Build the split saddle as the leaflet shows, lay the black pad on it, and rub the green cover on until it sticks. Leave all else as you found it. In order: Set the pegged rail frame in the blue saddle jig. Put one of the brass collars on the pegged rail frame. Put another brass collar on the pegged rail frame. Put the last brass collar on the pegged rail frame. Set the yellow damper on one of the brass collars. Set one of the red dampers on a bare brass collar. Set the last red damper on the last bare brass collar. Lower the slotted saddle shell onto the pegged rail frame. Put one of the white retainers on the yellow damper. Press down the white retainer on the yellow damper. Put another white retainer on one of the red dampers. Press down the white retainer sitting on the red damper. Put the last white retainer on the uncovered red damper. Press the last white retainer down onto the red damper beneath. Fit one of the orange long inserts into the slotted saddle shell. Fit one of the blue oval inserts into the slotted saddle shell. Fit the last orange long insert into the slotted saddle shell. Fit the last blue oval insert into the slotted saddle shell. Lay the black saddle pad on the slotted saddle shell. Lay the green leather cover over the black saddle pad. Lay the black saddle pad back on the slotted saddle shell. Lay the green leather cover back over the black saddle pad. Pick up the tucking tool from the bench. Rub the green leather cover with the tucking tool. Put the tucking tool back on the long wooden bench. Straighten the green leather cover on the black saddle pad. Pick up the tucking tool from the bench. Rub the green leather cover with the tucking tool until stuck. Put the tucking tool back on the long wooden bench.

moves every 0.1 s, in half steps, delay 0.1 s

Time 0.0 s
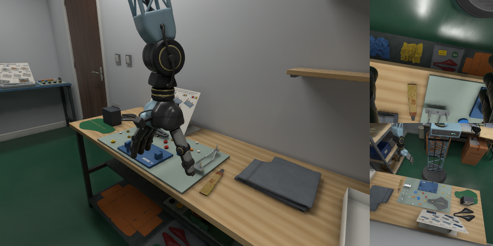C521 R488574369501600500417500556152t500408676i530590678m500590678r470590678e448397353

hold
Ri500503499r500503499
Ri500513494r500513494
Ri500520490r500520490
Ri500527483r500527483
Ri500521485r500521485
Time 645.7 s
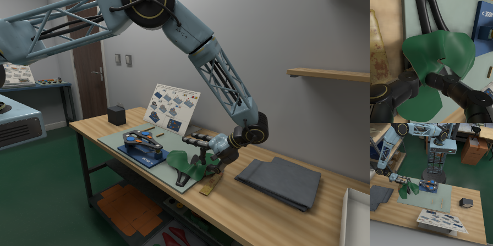C521 R525609418452577542443436552000t500481678i530624658m500501670r470625657e477473379

R486496484500508500500
R482498484500510500500
R480500483500514500500
R480502483500516500500m500489493
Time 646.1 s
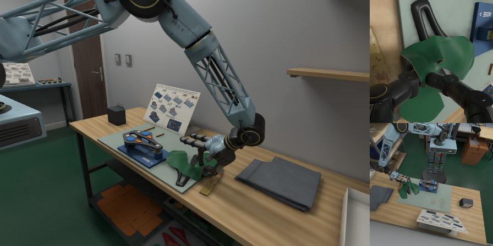C521 R522608415456577546447436556000t500481678i530624658m500501670r470625657e476469375

R484508485500514500500
R486512491500512500500
R488512493500508500500
R493510493500506500500
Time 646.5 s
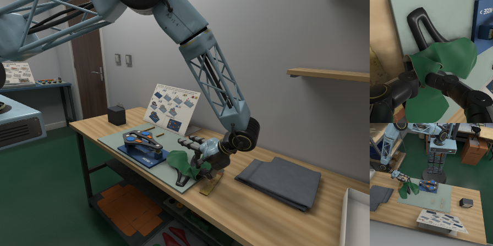C521 R519611413461577550452436561000t500481678i530624658m500501669r470625657e475467372

R496508495500504500500
hold
hold
hold
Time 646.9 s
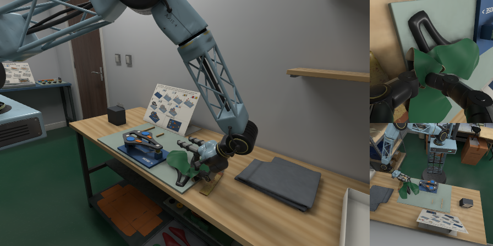C521 R518612412461577551454436562000t500481678i530624658m500501669r470625657e475467371

R498492499
R498484499498502499500
R498478499499504497500
R497476498498504499500
R493472496497506501500
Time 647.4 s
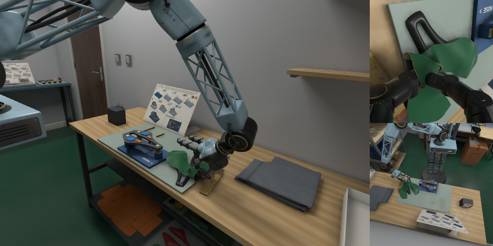C521 R518608412463578551454437563000t500481678i530624658m500501669r470625657e473462371

R489470498494510501500e482464510
R483472496493514503500e479462515
R481476497491516504500e478462512
R479486496490516505500e482470510
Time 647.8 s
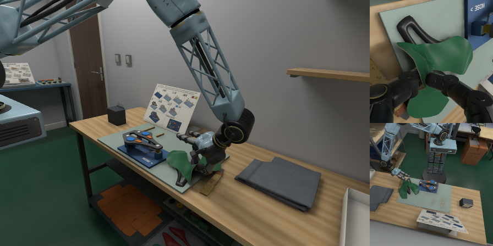C521 R515603411466579551461439569000t500481678i530624658m500501669r470625657e468454373

R478492498492514505500e486476510
R480500502493512503500
R483502501495508504500
R486502500495506504500
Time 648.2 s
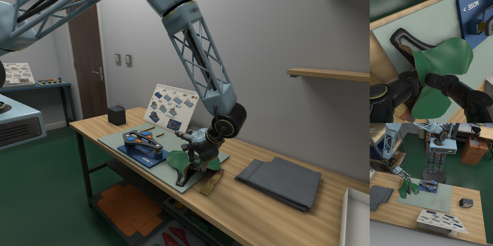C521 R511601411469581549470443576000t500481678i530624658m500501669r470625657e466450375

R491502499496506502500
hold
R497500501
hold
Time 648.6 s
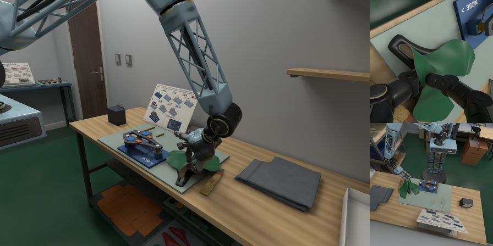C521 R510602411470582549473444578000t500481678i530624658m500501669r470625657e465449375

hold
R501500498
R504500498500496500500
R509498496502492501500
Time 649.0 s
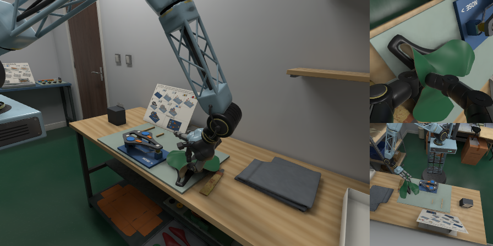C521 R510602411470582549473444578000t500481678i530624658m500501669r470625657e466450375

R514496497503490499500
R517498496503486499500
R520498498504482500500
R527498498504480500500
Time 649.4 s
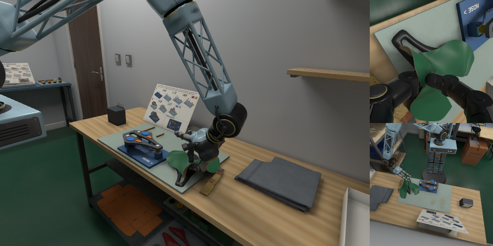C521 R513601410465581547466442574000t500481678i530624658m500501669r470625657e468453375

R533500497503476502500
R533504500505474503500
R531512503505476503500
R527518503503480502500
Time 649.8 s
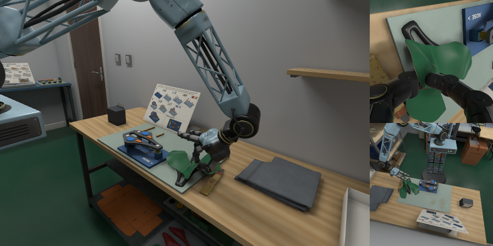C521 R519602410456579543454439565000t500481678i530624658m500501669r470625657e473463376

R520522506503484502500
R515526510501488503500m500489493
R512526507501492503500
R507520507502494501500
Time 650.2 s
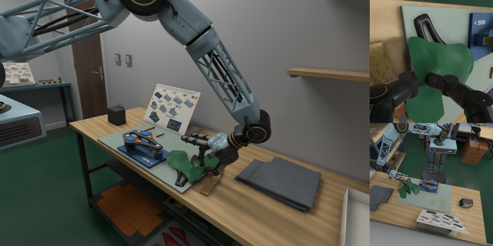C521 R523607411449577539448437558000t500481678i530624658m500501669r470625657e477473378

R503510502
hold
R500500500
hold
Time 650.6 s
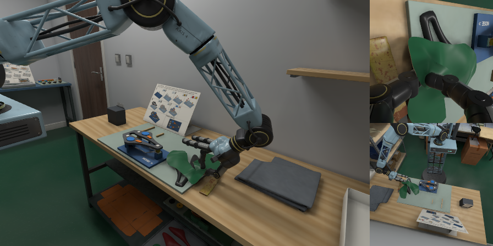C521 R524609411448577538448436557000t500481678i530624658m500501669r470625657e478474378

hold
R501504503
R504514505
R508520505
R508522505
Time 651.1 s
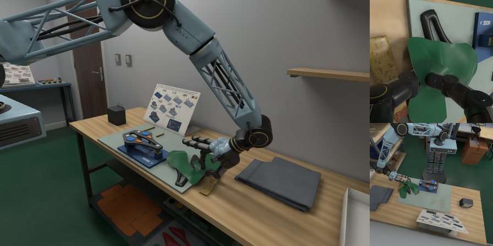C521 R525611412449577538447436557000t500481678i530624658m500501669r470625657e479477378

R504514505
hold
R500500500
hold
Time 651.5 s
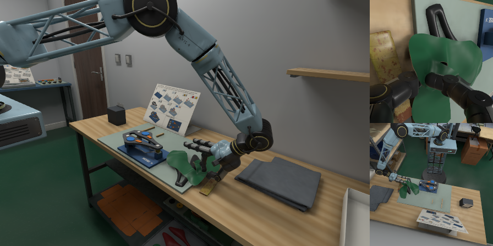C521 R526613413448577538447436557000t500481678i530624658m500501669r470625657e479479378

Rt500503498m500494497
Rt500494498m500515507
hold
Rm500515506
Rm500513503
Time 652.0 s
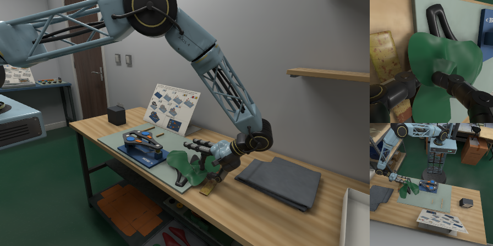C521 R526613413449577538448436557015t500476676i530624658m500514676r470625657e479479378

Rm500512502
Rm500512502
Rm500512501
Rm500512501
